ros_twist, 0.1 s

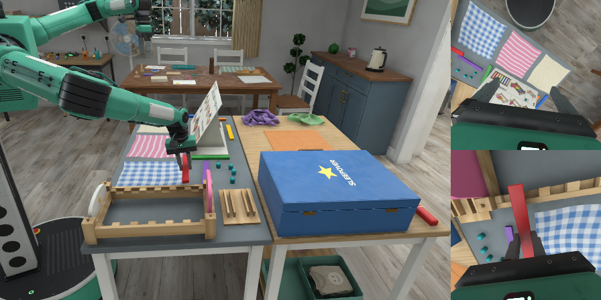R 579 -428 105, 13 -6 -99, -92 36 -14, 24. L 575 48 454, 0 0 -100, 0 100 0, 110. Base. Camera 248 -1330 688, 43 77 -47, 88 -47 4

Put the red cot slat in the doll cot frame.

right_twist: {linear: {x: -0.083, y: -0.194, z: 0.002}, angular: {x: -0.05, y: -0.16, z: -0.04}}
right_gripper: {position: 0.000}
left_twist: {linear: {x: 0.000, y: 0.000, z: 0.000}, angular: {x: 0.00, y: 0.00, z: 0.00}}
left_gripper: {position: 0.110}
cmd_vel: {linear: {x: 0.000, y: 0.000}, angular: {z: 0.00}}
